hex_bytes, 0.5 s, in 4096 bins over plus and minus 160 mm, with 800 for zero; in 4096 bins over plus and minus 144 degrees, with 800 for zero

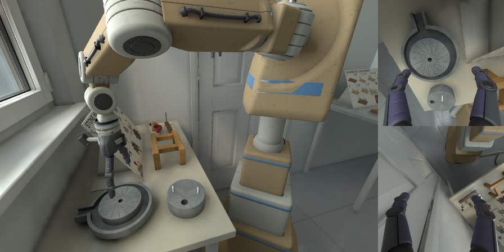R 161 47 1094, 0 100 0, -43 0 -90, 126, tips 0 -74 146, 0 74 147. L -218 345 412, 1 100 0, -3 0 100, 126, tips 0 73 146, 0 -72 147. Base. Camera 469, -1 42 91, 100 3 0

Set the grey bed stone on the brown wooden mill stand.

8018067FE80080080000080080080080080080085F6629BA7FF8027BB000800800800800800800800800800
